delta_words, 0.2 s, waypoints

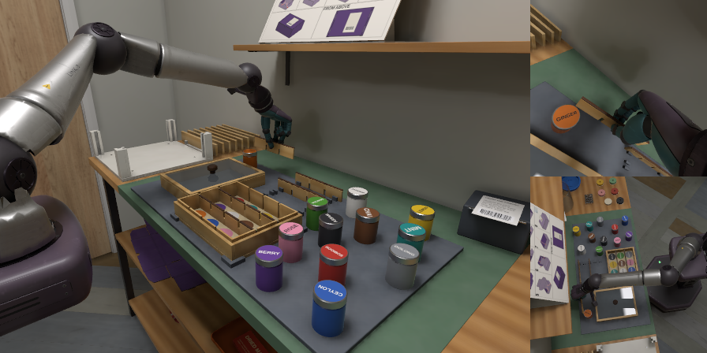R 25 283 990, 0 100 0, 72 0 69, 1, tips 15 39 124, 22 55 125, 5 55 125, -10 40 66, -21 39 60. Base. Camera 394, 0 37 93, 100 1 0

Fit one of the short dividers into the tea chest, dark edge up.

R left 19 up 9 near 40 tipaway 1 ccw 15 tipright 1 close 1t500508497i499494498m500496498l500500500 B500500500
